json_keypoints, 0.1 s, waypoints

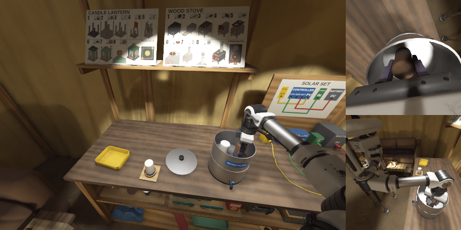R 796 -162 180, 0 -1 -100, -99 13 0, 47. Base. Camera 255 29 677, 80 27 -54, 32 -95 0
{"arm": {"points": [796.5, -160.9, 299.9, 829.3, -166.6, 179.9, 762.8, -157.6, 180.0]}, "base": [0.0, 0.0, 0.000]}

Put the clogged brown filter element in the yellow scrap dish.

{"arm": {"points": [796.8, -161.9, 304.2, 822.8, -151.7, 184.0, 768.9, -171.1, 184.4]}, "base": [-0.3, 0.4, 0.000]}
